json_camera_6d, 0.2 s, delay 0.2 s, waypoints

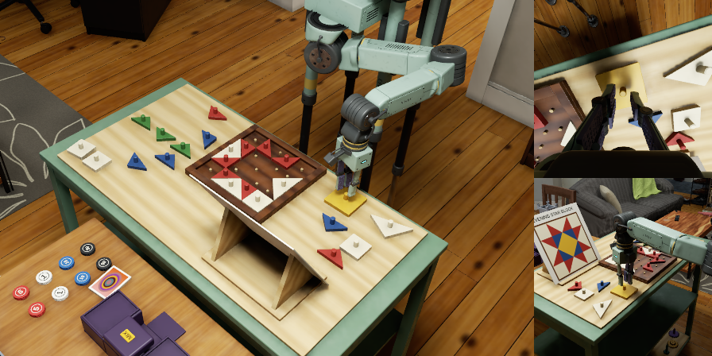R 213 22 1653, -3 72 69, 51 60 -61, 24. Base. Camera 2038, 3 -72 -69
{"arm": {"position": [0.213, 0.022, 1.653], "rotation": [0.860, -0.334, 0.386, 0.509, 0.605, -0.612], "gripper": 0.024}, "base": [0.000, 0.000, 0.000]}

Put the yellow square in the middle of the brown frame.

{"arm": {"position": [0.212, 0.039, 1.670], "rotation": [0.860, -0.333, 0.387, 0.509, 0.605, -0.612], "gripper": 0.024}, "base": [-0.001, 0.000, 0.000]}
